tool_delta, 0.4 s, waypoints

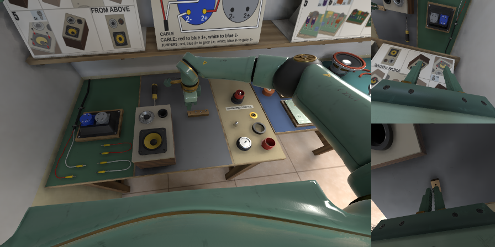R 14 507 394, 0 100 1, -11 -1 99, 8. L -464 122 414, 9 97 24, -99 11 -6, 53. Base. Head -5 59. Camera 595, 0 86 51, 100 0 0

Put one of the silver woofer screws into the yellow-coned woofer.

R599436425501499502493 L500501500 B500500500
